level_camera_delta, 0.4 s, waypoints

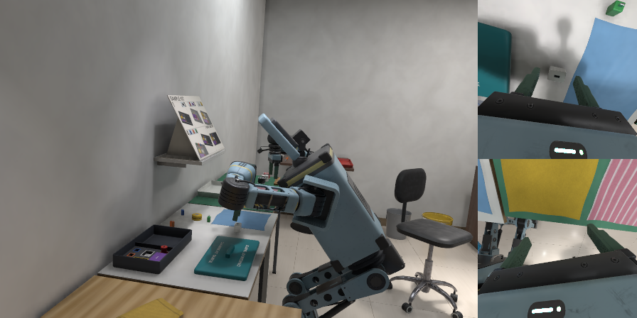R 219 428 2084, 0 100 -1, -15 1 99, 110. L 19 520 1590, -16 99 1, 16 1 99, 66. Base. Camera 1352, 1 16 99, 100 -6 0

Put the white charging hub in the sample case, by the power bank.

R500500500 L508542500501501500500
